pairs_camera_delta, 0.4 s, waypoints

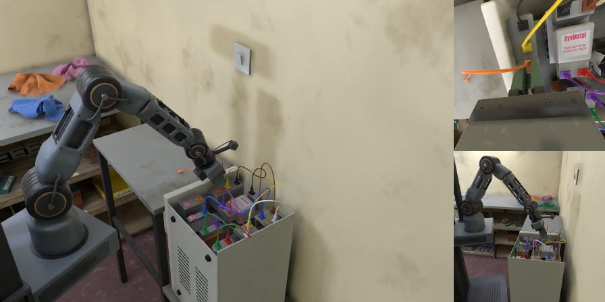R -30 94 1443, 35 61 71, 58 46 -68, 9. Camera 968, 1 -84 -55

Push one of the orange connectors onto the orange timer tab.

position x=-13 y=+19 z=+4 rotation rx=-0.3 ry=-0.2 rz=+0.3 grip=-1
